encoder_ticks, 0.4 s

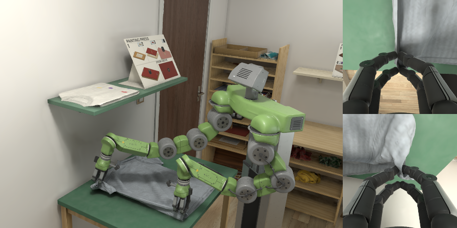R joints 8 46 16 45 138 110 75, 729 -316 889, 25 -14 -96, 49 87 1, 0, tips 18 -7 148, 18 9 149, -18 5 147, -18 -5 147. L joints -33 -42 89 65 57 -145 131, 367 21 860, 2 1 -100, -76 -65 -2, 0, tips 18 2 146, 18 -12 147, -18 -9 147, -18 6 147. Torso joints 658. Base. Camera 930 1318 1854, -33 -89 -33, -94 33 5
2141,2569,2229,2559,3624,3305,2900,0,18,-7,148,18,9,149,-18,5,147,-18,-5,147,1677,1573,3061,2786,2694,393,3539,0,18,2,146,18,-12,147,-18,-9,147,-18,6,147,658,0,0,2048

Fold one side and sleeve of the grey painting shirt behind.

2169,2500,2309,2619,3547,3435,2905,0,18,28,125,18,-38,111,-18,-37,113,-18,37,113,1632,1565,3059,2823,2727,336,3620,1,18,-29,124,18,33,114,-18,35,113,-18,-38,112,660,0,0,2048
